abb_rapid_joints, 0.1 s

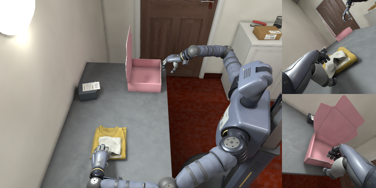R joints 90 70 -69 122 65 -78 52, 524 -287 965, 17 0 -98, 98 1 17, 39, tips 15 20 124, 21 74 125, 4 74 125, -13 75 122, -28 76 109. L joints 66 49 -49 37 134 -85 -88, 640 388 845, 22 -51 -83, -33 76 -56, 66, tips 15 -6 125, 21 -87 126, 4 -87 125, -12 -88 122, -28 -90 109. Torso joints 534. Base. Camera 255 853 1879, 27 -66 -70, -92 -39 1
T_ROB_R: MoveAbsJ [90.4,70.5,-69.5,122.4,64.9,-77.7,51.5], vmax, fine, tool0;
T_ROB_R: g_MoveTo 39.3;
T_ROB_R: Set_thumb [14.6,19.6,124.3];
T_ROB_R: Set_index [21.2,73.9,125.1];
T_ROB_R: Set_middle [3.7,74.0,125.4];
T_ROB_R: Set_ring [-12.6,74.8,121.5];
T_ROB_R: Set_little [-28.0,76.3,109.4];
T_ROB_L: MoveAbsJ [66.3,48.7,-49.4,36.8,134.1,-84.5,-87.8], vmax, fine, tool0;
T_ROB_L: g_MoveTo 66.3;
T_ROB_L: Set_thumb [15.1,-6.1,124.5];
T_ROB_L: Set_index [21.1,-87.4,125.7];
T_ROB_L: Set_middle [3.6,-87.3,125.4];
T_ROB_L: Set_ring [-12.4,-88.2,121.8];
T_ROB_L: Set_little [-27.8,-90.2,108.8];
Set_torso [534.3];
Set_base [0.0,0.0,0.0];

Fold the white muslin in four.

T_ROB_R: MoveAbsJ [90.4,70.5,-69.5,122.5,64.9,-77.7,51.5], vmax, fine, tool0;
T_ROB_R: g_MoveTo 39.2;
T_ROB_R: Set_thumb [14.7,19.6,124.4];
T_ROB_R: Set_index [21.1,73.0,125.1];
T_ROB_R: Set_middle [3.7,73.2,125.3];
T_ROB_R: Set_ring [-12.6,74.7,121.5];
T_ROB_R: Set_little [-28.0,76.5,109.4];
T_ROB_L: MoveAbsJ [65.7,47.8,-48.4,34.7,135.1,-84.8,-89.4], vmax, fine, tool0;
T_ROB_L: g_MoveTo 66.8;
T_ROB_L: Set_thumb [15.2,-5.8,124.5];
T_ROB_L: Set_index [21.2,-87.4,125.8];
T_ROB_L: Set_middle [3.6,-87.1,125.4];
T_ROB_L: Set_little [-27.8,-90.4,109.4];
